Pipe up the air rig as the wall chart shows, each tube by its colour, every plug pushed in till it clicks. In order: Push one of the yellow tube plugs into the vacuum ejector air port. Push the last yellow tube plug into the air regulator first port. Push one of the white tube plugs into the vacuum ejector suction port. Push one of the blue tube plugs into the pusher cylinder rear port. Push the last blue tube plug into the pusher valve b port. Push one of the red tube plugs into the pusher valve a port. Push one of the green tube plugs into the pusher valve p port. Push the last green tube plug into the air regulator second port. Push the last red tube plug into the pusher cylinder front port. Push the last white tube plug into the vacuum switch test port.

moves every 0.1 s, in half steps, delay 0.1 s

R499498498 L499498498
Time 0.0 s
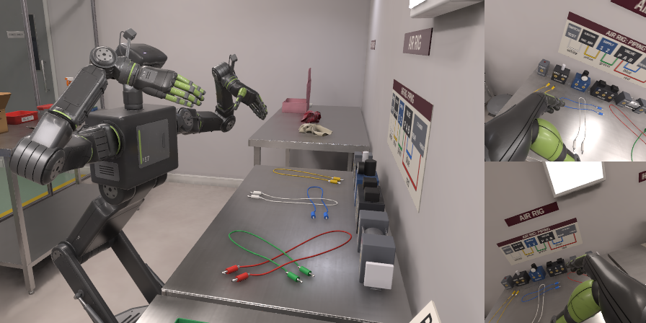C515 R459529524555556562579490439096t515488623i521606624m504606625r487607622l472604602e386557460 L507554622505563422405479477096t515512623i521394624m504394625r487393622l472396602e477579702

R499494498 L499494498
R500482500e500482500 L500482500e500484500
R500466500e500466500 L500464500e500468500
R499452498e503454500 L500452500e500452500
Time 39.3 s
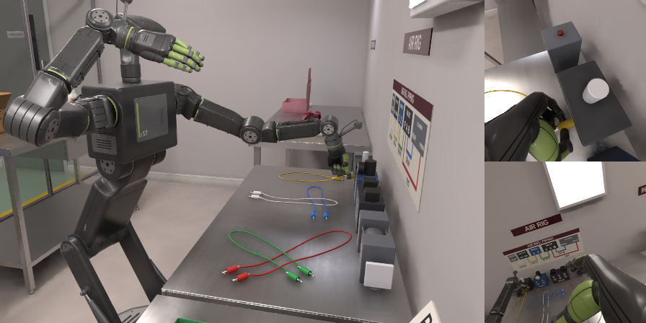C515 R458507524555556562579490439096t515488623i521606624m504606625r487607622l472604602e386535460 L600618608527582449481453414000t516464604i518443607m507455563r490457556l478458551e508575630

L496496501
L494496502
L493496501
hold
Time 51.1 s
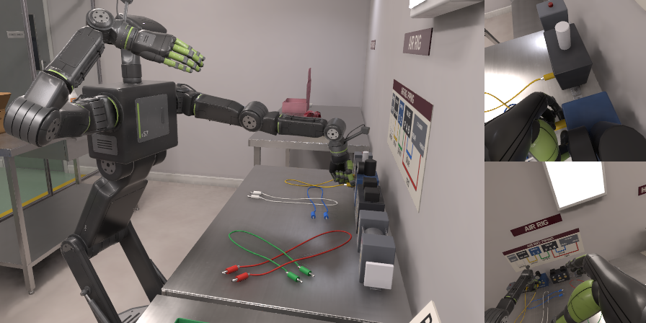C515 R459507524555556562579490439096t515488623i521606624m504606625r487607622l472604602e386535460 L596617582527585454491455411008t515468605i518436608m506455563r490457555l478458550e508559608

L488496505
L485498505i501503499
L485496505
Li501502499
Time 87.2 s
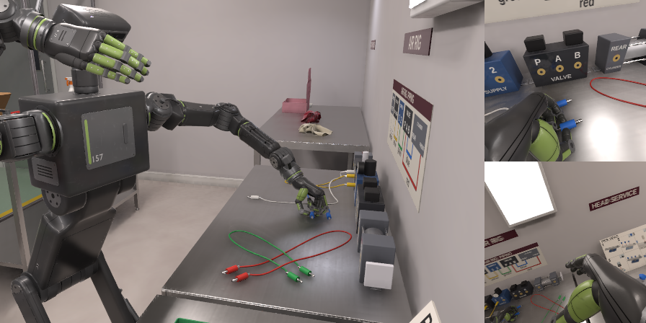C515 R442507447560556557573490433096t515488623i521606624m504606625r487607622l472604602e363535390 L555628544496588454401501511000t518465605i519443607m507457566r491460559l479461554e481560618

L496462493501492504500
L494450484501478507500t501483491i503516491m500499498
L489450472500466513500t501488494i502512494m500499498r500499498l500499498
L489454462500458516500t501489495i502511495
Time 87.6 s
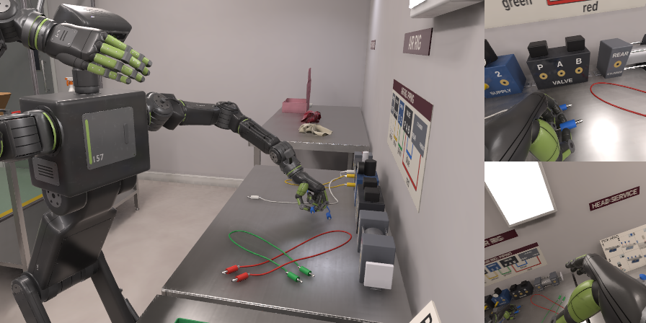C515 R442507447560556557573490433096t515488623i521606624m504606625r487607622l472604602e363535390 L555622542496589454400497503001t518465606i519443607m507456563r490460557l479460552e481558618

L489462454500456516500t501487493i501513493m500499499r500498499l500499499
L491468450499454514500t502485491i500515491
L491478450496454514500t503482490i502516490r500498500
L491484450496456514500t503481488i502518488m500500501
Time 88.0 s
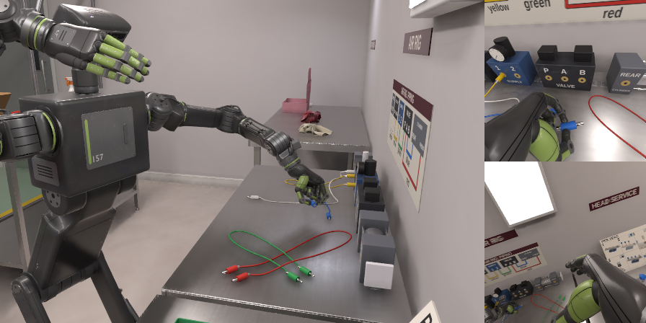C515 R442507447560556557573490433096t515488623i521606624m504606625r487607622l472604602e363535390 L553614532502588453405486471002t517466606i521443608m507455562r490458556l478458550e486563612

L491490450495456515500t504479487i504519487
L494492447493454514500i504519487
L495496449493456514500
L497498447490456513500e528522426
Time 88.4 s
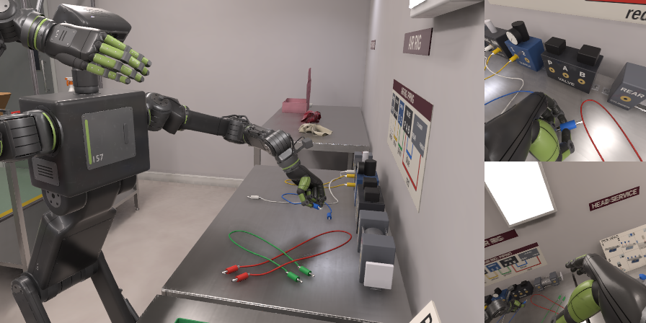C515 R442507447560556557573490433096t515488623i521606624m504606625r487607622l472604602e363535390 L552612521510586450422475442002t517466606i519444607m507455563r490457556l478458551e494570598

L498502446489456512500t503481488i504517489e524518424
L501506446491456511500t502485491i502514492m500500499
L506508445488456510500t502489494i502510495r499499499
L511510446487456509500t501490495i501509495
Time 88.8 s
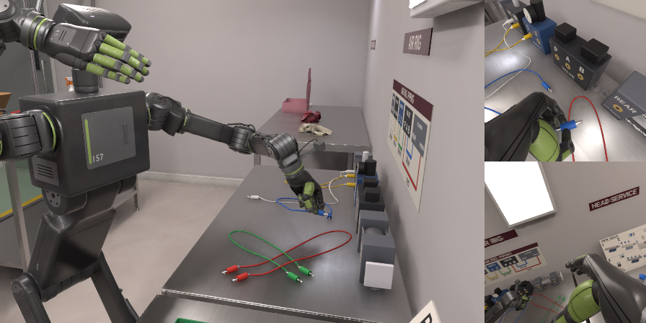C515 R442507447560556557573490433096t515488623i521606624m504606625r487607622l472604602e363535390 L553613509519584449448464422002t518466606i519444608m507455563r490457556l478458551e499575582

L518510448487458506500
L525512455490464503500t502487493i503512493
L528514465493476504500t502485492i503514492m500500501r500501500
L530510477t502486492
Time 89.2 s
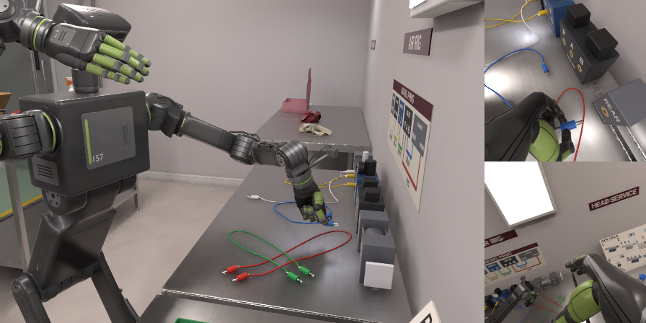C515 R442507447560556557573490433096t515488623i521606624m504606625r487607622l472604602e363535390 L557616497531580449476455414002t517466606i518443608m507455562r489456555l478458550e500578565

L525506486t501490495i502510495
L511502498t501487493i502512493
Lt501489495i502510495
hold
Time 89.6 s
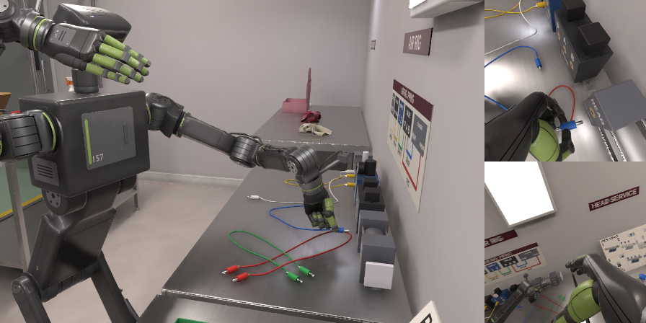C515 R442507447560556557573490433096t515488623i521606624m504606625r487607622l472604602e363535390 L563618494533580449480453414002t517466606i521443608m507455563r490457555l478458550e500578559

hold
hold
hold
L500500503
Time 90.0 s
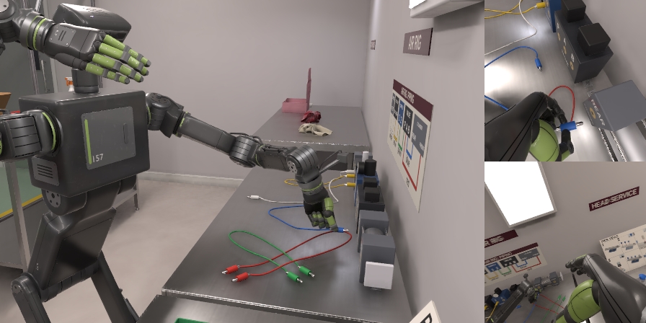C515 R442507447560556557573490433096t515488623i521606624m504606625r487607622l472604602e363535390 L563618494533579449480453414002t516466607i519443608m507455563r490457555l478458550e500578559

hold
L500498503
hold
hold
L507496502501496502500
